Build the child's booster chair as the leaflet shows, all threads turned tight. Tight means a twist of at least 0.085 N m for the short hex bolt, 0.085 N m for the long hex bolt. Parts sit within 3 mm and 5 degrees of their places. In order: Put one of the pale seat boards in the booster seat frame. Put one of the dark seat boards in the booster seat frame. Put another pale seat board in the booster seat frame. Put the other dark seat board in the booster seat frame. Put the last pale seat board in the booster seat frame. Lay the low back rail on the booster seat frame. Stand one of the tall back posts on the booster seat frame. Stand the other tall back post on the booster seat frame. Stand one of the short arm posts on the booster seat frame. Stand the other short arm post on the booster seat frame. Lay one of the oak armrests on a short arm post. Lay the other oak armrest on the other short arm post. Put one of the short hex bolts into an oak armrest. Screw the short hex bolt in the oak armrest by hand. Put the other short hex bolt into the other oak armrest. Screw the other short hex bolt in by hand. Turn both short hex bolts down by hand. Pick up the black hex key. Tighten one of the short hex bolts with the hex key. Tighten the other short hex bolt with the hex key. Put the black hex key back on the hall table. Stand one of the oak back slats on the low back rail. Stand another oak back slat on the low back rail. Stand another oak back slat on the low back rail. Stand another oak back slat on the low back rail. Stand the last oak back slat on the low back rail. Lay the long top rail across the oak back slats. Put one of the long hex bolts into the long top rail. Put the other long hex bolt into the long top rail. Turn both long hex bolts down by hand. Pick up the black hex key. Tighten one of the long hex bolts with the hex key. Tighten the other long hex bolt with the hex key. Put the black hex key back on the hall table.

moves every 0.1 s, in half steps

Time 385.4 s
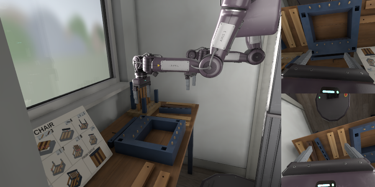C517 R581581521500600500442500419110e669534501 L498581474500600500442500419110e574531426

R502498500 L502498500
hold
L502496501
R502500500 L503494505500498502500
L504492509501496504500
L505490511500494506500
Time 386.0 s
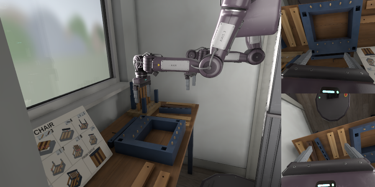C517 R581581521500600500442500419110e669534501 L498581475499600500443500418110e574531426

L506486515500492508500
L507484519502492508500
L508482525502492510500
L509478529505490511500e496498499
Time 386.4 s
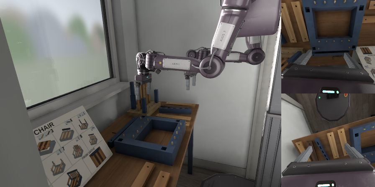C517 R581581521500600500442500419110e669534501 L499578478493600501448497415110e575532424

L511474534507490513500e494498501
L509468545508490516500e491498496
L509464553511492518500e485498491
L507456568516498523500e477496491
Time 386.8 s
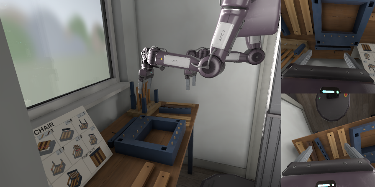C517 R581581521500600500442500419110e669534501 L501571489480598506455497411110e573531423

L505448583521504526500e462492489
L500444591523514527500e449484486
L497446592523524527500e437476481
L497452583521532528500e427468479
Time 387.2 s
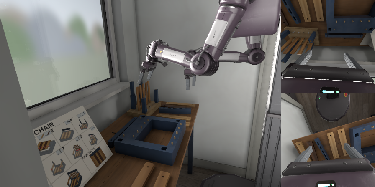C517 R581581521500600500442500419110e669534501 L501559509462589525447501415110e563528419

L498460575519540526500e419460475
L501472560514544521500e417452476
L507484544508546516500e419442473
L517496527503550512500e423434472
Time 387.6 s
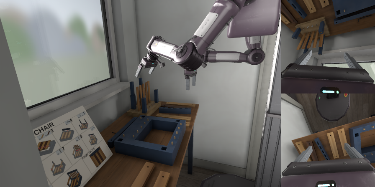C517 R581581521500600500442500419110e669534501 L502554522459580544426499433110e545518413

L531506509499552504500e429430473
L545510491495552497500e436426475
L555506482491552490500e440422482
L561494478488550486500e447420495
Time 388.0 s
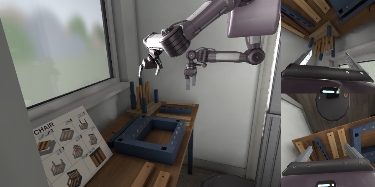C517 R581581521500600500442500419110e670534501 L511556522481581555404498471110e531502408

L561478480489548488500e455422503
L557462488491546490500e461422510
L550450493494542491500e465422517
L542442495494540493500e472422520
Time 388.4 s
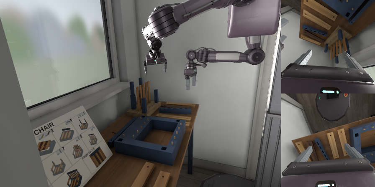C517 R581582521500600500442500419110e670534501 L523549518506585551400505504110e522485409

L537438491495538495500e478422518
L533440483493536496500e482422519
L527444475491532496500e486422518
L520444466488528495500e491422513
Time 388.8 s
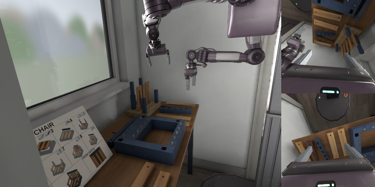C517 R581581521500600500442500419110e670534501 L530536515522588543405509530110e518467411

L514448459486522495500e495422505
L507452455484516496500e501422504
L498454453483510498500e505430503
L490456453482504501500e509430504
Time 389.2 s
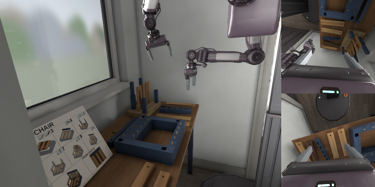C517 R581581521500600500442500419110e670534501 L531526505529591529410516541110e518451411

L481462451480496501500e511436503
L471464452479488505500e515438500
L463466454479482507500e516440500
L460466455480478509500e518444499
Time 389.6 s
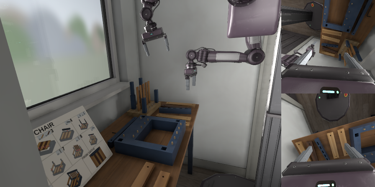C517 R581581521500600500442500419110e669534501 L524518494525595517407519531110e521436410

L457466453482476511500e518450499
L458466455485474512500e520452497
L458468457485472512500e520454499
L461468458486474512500e521460501
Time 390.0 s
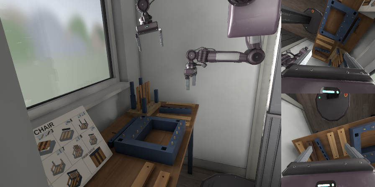C517 R581581521500600500442500419110e669534501 L514510484514599508401513509110e526426408

L464468464488476511500e520466499
L469470467490478511500e518470499
L474474470492480510500e516474498
L479476472494482508500e514478498
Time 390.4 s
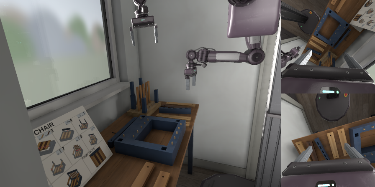C517 R581581521500600500442500419110e669534501 L506504477505600503401505491110e530419406

L484478477496486507500e511482501
L489484482495490505500e509488502
L493488487497492505500e505492505
L496492493499494502500e503494503
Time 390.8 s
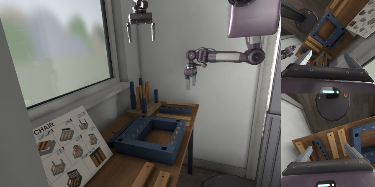C517 R581582521500600500442500419110e669534501 L502501473501600500402501482110e532416405

hold
hold
hold
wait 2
L508496500
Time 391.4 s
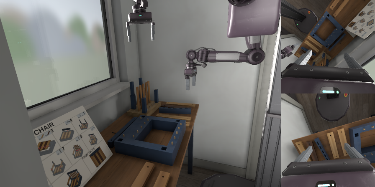C517 R581581521500600500442500419110e669534501 L502500472500600500402500481110e532415405

hold
hold
hold
B501501500
B505506501
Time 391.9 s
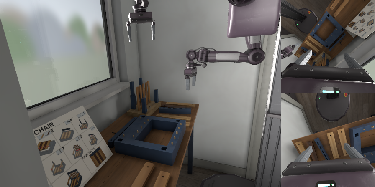C517 R581581521500600500442500419110e669534501 L502500472500600500402500481110e532415405

B512516502
B520527503
B527537503
B532543504
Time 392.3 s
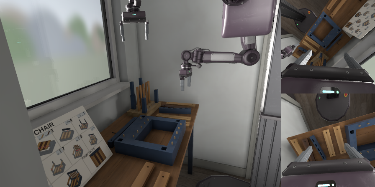C517 R572581518500600500442499418110e655534498 L494499469500600500402500480110e520415400

B535548505
B536549506
B535548505
B533545505
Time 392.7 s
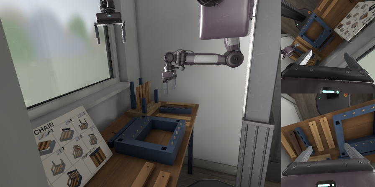C517 R540582507501600500444500417110e630534489 L463500456501600500402501478110e495415389

B529539504
B523531503
B516522502
B508512501
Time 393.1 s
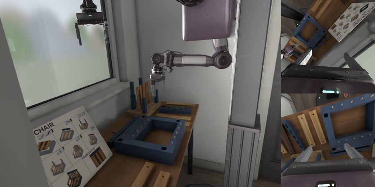C517 R524582500501600500444500417110e613534483 L446500449501600500403501477110e479415382

hold
hold
hold
hold
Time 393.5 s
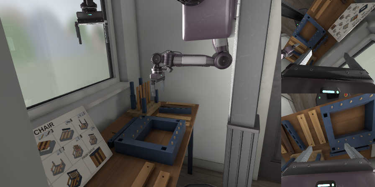C517 R524581500500600500445500417110e612534483 L447499449500600500403500477110e478415382

hold
hold
hold
hold
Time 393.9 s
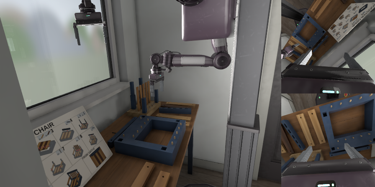C517 R522582500500600500445500417110e611534483 L445500449501600500403501477110e478415382

hold
hold
R500498502
R491494504503496503500
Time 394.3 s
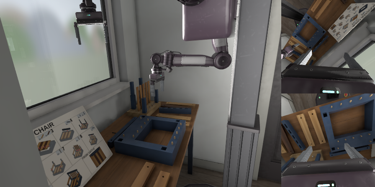C517 R522581500500600500445500417110e611534483 L446500449500600500403500477110e478415382

R477486506506488509500
R463476509512478514500
R450464513517468518500
R437452514520460524500
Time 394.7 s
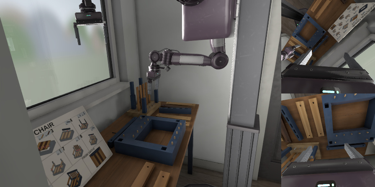C517 R514576502490599508459503409110e609534489 L445500448500600500403500477110e478415382

R428440508524452529500
R421430499528444530500
R421424489533436531500
R424420478537428532500
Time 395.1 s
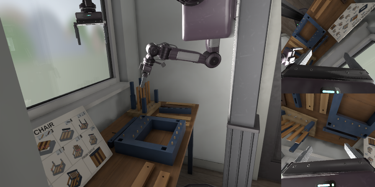C517 R499564503467593518492516402110e605532503 L445500449500600500403500477110e478415382

R435420463538422529500e468476576
R450424449541416525500e466470579
R472438439544412520500e470460584
R496456437547408515500e475452587
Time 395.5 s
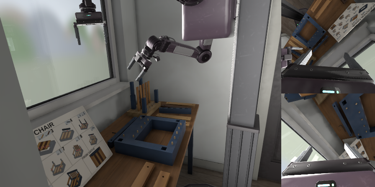C517 R485546492436576513547552429110e598525522 L445500449500600500403500477110e478415382

R513480447545412507500e475446581
R518502466545420499500e475442570
R521518484544426495500e474436567
R528528503543430491500e477430564
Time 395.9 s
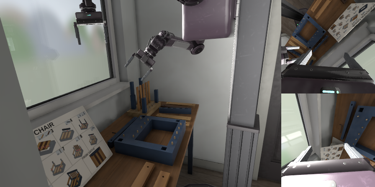C517 R488545484432573497573567492110e593512539 L445500449500600500403500477110e478415382

R539534523542436487500e484428560
R549536539541440483500e491424554
R557538556540444479500e496422549 L504498499
R563534569535448477500e503422543
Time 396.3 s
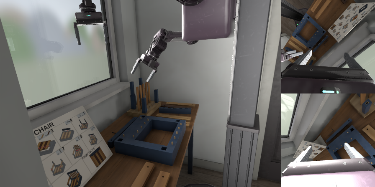C517 R497553492445583493572552547110e591495551 L445500449500600500403500477110e478415382

R570530579533454475500e511424536
R573524585528460472500e514428530
R575516584522466472500e516430523
R575508582518472473500e521438517
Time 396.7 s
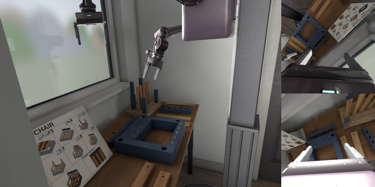C517 R511558508462593496561528574110e596478558 L445500449500600500403500477110e478415382

R576502578516476473500e522446513
R574498570512480474500e521452509
R569492561506484476500e524460506
R565490552505488478500e519464503
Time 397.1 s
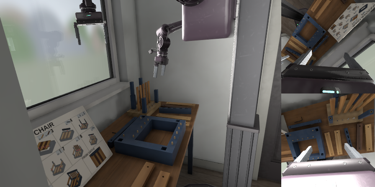C517 R530558526484599501549507587110e602467560 L446500449500600500403500477110e478415382

R558490543503490481500e519472503
R550490535500492484500e515476500
R542490526499494488500e516482500
R534492518499496490500e508486500
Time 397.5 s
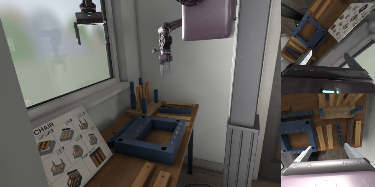C517 R541556535496600500544501590110e608462560 L446500449500600500403500477110e478415382

R528494512500498492500e502490500
R516494506
R509498502500500498500
hold
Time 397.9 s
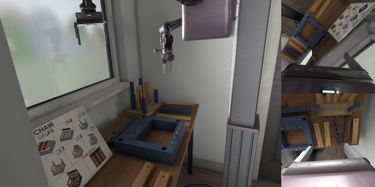C517 R545556537500600500543500590110e610460560 L446500449500600500403500477110e478415382

hold
hold
hold
hold
R503496495
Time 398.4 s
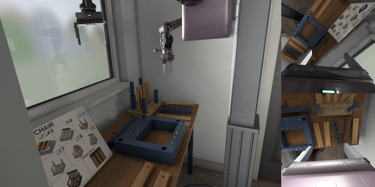C517 R545556537500600500543500590110e610460560 L446500449500600500403500477110e478415382

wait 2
R501498498
hold
R503500497500500500460
R510516491500500500460
R517538485500500500460
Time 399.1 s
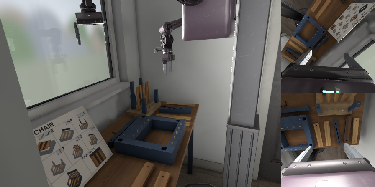C517 R545556536500600500543500590110e610461560 L446500449500600500403500477110e478415382

R522562480
R524582480500498500469
R522594482
R515598488e471534499
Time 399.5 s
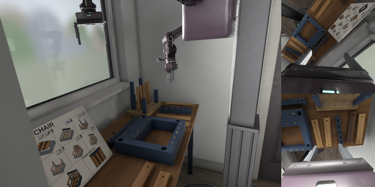C517 R550574532501600500542500591070e608467559 L446500449500600500403500477110e478415382

R510598491e462536497
R505598495e459542494
R503598495e458548490
R503598497e457550486
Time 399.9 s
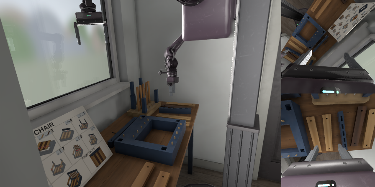C517 R551597531501600500542500591065e599476558 L445500449500600500403500477110e478415382

R501598498
R501598498
R501594498
R502588500
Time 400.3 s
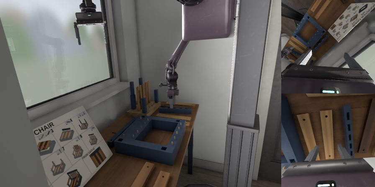C517 R551619531501600499542500591065e590489553 L446500449500600500403500477110e478415382

R500568500
R500546498
R501522498
hold
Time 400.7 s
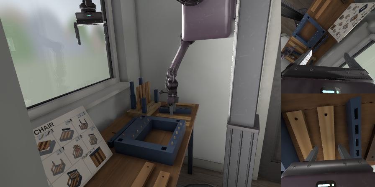C517 R551631531500600499542500591065e587497549 L445500449500600500403500477110e478415382

hold
hold
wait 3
R500500500
hold
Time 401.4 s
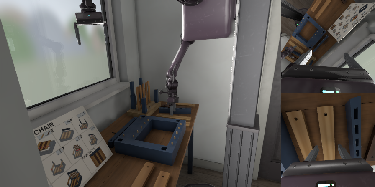C517 R551631531500600500542500591065e587497549 L445500449500600500403500477110e478415382

hold
R502498500
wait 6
R502512500502502501500
R503526497
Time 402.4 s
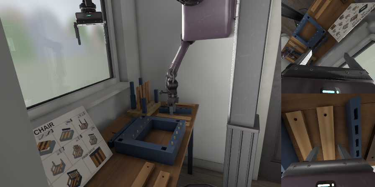C517 R551632531500600500543500590065e586497548 L446500449500600500403500477110e478415382

R503530497
R501528498
R502524500
R501520498
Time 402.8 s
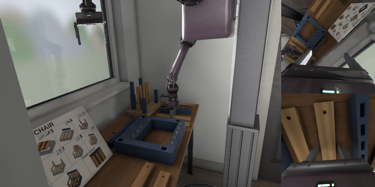C517 R552638531500600501543500590065e585502545 L445500449500600500403500477110e478415382

R500512500
hold
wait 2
R502498500500500500460
R502498500500500500460
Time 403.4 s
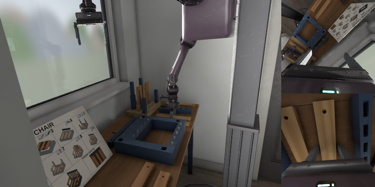C517 R552640531500600501543500590065e584503544 L446500449500600500403500477110e478415382

R502498500500500500460
hold
R501498498500500500460
R501498498500500500490
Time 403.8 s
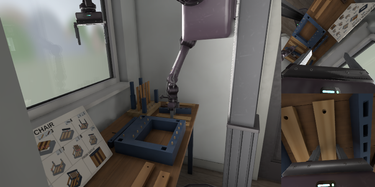C517 R552640531500600500543500590050e584503544 L445500449500600500403500477110e478415382

R501490498500500500490
R502474500500500500490
R500454498
R496438491e507460527
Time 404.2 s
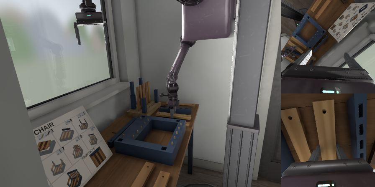C517 R552635531500600501543500590050e586499547 L445500449500600500403500477110e478415382

R488434470e500464523
R475440444e488478511
R466450422e472494497
R458460409
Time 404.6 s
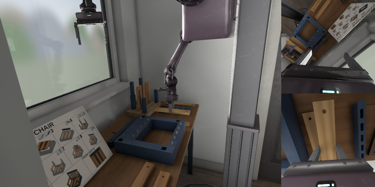C517 R546622520500600500543500590050e584494550 L446500449500600500403500477110e478415382

R455468406
R457472404
R457472406
R457470406500498500500
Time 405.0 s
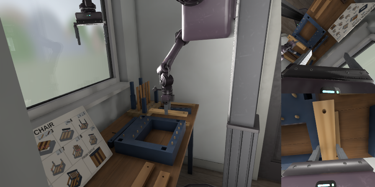C517 R536615499500600501543499590050e574498544 L445500449500600500403500477110e478415382

R458478409
R465492418
R475508442
R489528474
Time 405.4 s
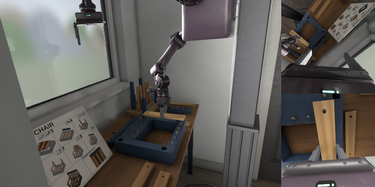C517 R528614482500600501542499591050e564503534 L445500448500600500403500477110e478415382

R500532494
hold
hold
R502498501
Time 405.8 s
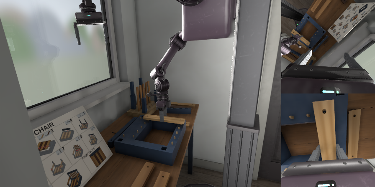C517 R527618481500600501542499591050e563505532 L445500449500600500403500477110e478415382

hold
hold
hold
hold
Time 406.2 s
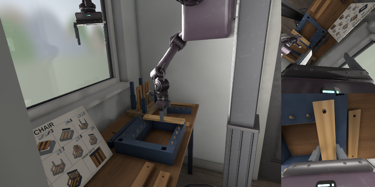C517 R527618481500600501542499591050e563505532 L445500449500600500403500477110e478415382

hold
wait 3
R504502499
R504506501
R504506501500500502500
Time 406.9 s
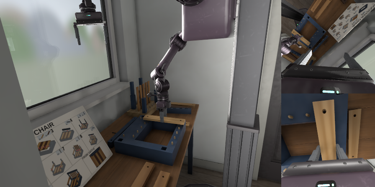C517 R528619481500600501542500591050e563506532 L445500449500600500403500477110e478415382

R504506501
R504508501
R502508500
R500508500
